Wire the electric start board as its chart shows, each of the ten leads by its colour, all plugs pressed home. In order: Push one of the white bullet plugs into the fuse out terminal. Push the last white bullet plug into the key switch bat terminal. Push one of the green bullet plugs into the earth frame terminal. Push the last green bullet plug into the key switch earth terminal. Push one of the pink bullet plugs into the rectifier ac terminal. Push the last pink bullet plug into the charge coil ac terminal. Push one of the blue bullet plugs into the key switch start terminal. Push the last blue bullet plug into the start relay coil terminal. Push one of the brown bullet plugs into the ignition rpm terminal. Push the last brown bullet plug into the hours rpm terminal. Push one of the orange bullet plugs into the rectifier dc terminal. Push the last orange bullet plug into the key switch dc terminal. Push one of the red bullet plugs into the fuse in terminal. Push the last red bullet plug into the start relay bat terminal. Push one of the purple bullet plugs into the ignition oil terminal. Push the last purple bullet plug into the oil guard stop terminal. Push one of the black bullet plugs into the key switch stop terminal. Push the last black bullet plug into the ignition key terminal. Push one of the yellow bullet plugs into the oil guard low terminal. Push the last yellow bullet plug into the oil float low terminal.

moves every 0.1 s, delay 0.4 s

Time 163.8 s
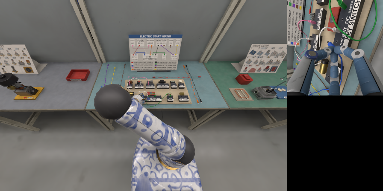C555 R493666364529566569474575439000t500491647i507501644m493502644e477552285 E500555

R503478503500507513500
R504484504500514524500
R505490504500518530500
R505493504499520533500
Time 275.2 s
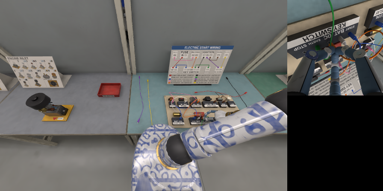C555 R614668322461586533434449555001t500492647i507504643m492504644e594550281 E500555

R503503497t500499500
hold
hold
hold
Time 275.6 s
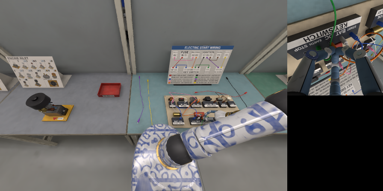C555 R615669321461586533434449555001t500493646i507505643m492505644e594550280 E500555

hold
hold
R502505499
R502508499
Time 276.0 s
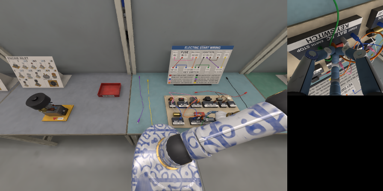C555 R615669321461586533434449555001t500492646i507505643m492505644e595550280 E500555

R502509498
R501510499
R501508499
R501508499i489494493
hold
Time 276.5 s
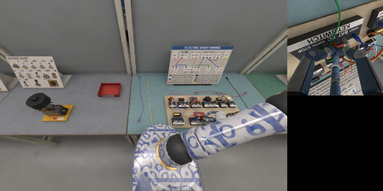C555 R616671321460586533434448555003t500492646i507507643m492506644e596552280 E500555

hold
R499504501
R499500501
R499497501
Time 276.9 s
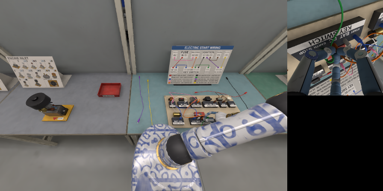C555 R616671321460585534434448555005t500492646i508509644m492509644e597552280 E500555

R499495501
R500495500
hold
hold
Ri489496493
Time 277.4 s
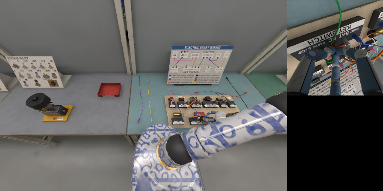C555 R615670321461586533434449555002t500492646i508505643m493505644e595551280 E500555

Ri506503500m494503500
Ri508505499m492504499
Rm492504499
Ri505503502m495503502
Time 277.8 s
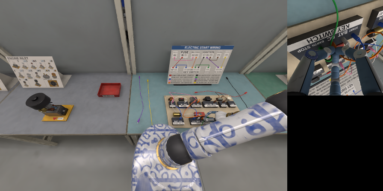C555 R615669321461586533434449555001t500491646i507504643m493504643e595551280 E500555

Ri499499503m500500503
Ri496498502m503498502
Ri497498502m503498502
hold
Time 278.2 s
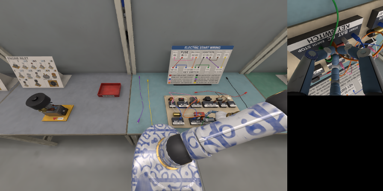C555 R615669321461586533434449555011t500492646i514508642m487508642e595551280 E500555

hold
Ri500500501
hold
hold
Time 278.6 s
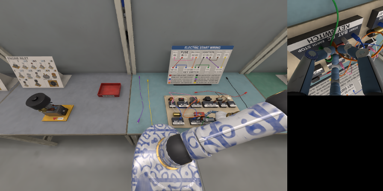C555 R615669321461586533434449555008t500492646i512507646m488507646e595551280 E500555

R501497499
R502492498
R503484498
R501477500500499500500
R488476512501497497500
R474478527502494494500
R464483538502490490500
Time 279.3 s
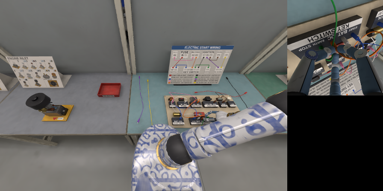C555 R616667320461586533434449555008t500492646i512507647m488507646e593549279 E500555

R459488541502487487500
R458490541502484485500
R458490541502482484500
R458491542501482485500
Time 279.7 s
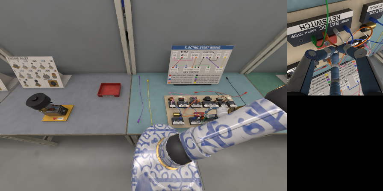C555 R609657328465588532427453550008t500492646i512507647m488507646e582540281 E500555

R458491542500483485500
R461491539500486487500
R465492535500488490500
R475495525500492494500
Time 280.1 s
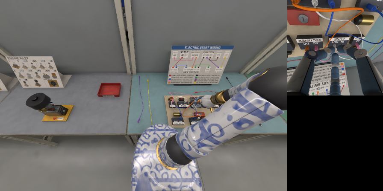C555 R589653347480594527407473525008t500492646i512507647m488507646e568534287 E500555

R484496516500496497500
R493498507
hold
hold
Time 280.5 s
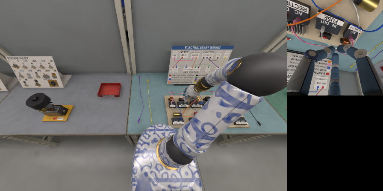C555 R576650360490597523401487509008t500492646i512507647m488507646e558533293 E500555

hold
hold
B500497500
B500492500
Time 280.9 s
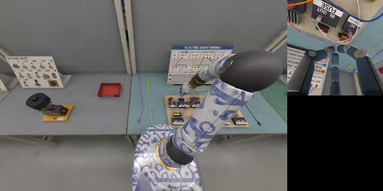C555 R573650363491597523401489507008t500492646i512507647m488507646e557533294 E500555

B500485500
B500479500
B500474500
B500468500
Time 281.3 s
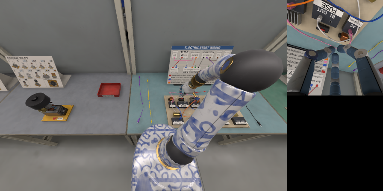C555 R573650363491597523401489507008t500492646i512507647m488507646e557533294 E500555

B500463500
B500458500
B500454501
B500450501
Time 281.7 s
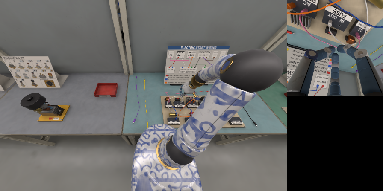C555 R573650363491597523401489507008t500492646i512507647m488507646e558533294 E500555

B500447500
B500445500
B500443500
B500442500
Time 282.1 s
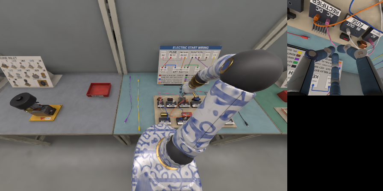C555 R573650363491597523401489507008t500492646i512507647m488507646e557533294 E500555

B500441501
B500442501
B500441500
B500444500
